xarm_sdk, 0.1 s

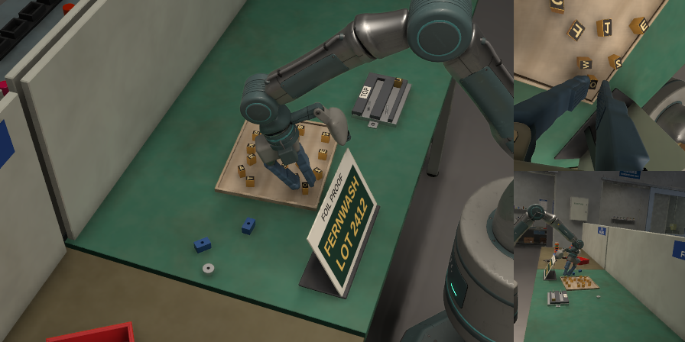R 494 -103 46, -38 -3 -92, -92 -8 38, 17. Base. Camera 547 1064 1225, 3 -71 -70, -100 -2 -3
arm.set_servo_cartesian([493.6, -103.5, 46.1, 157.4, 0.2, -85.4])
arm.set_gripper_position(159)
base.move(0.0, 0.0, 0.0)

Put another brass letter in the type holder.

arm.set_servo_cartesian([489.6, -103.8, 35.8, 156.8, 0.4, -85.4])
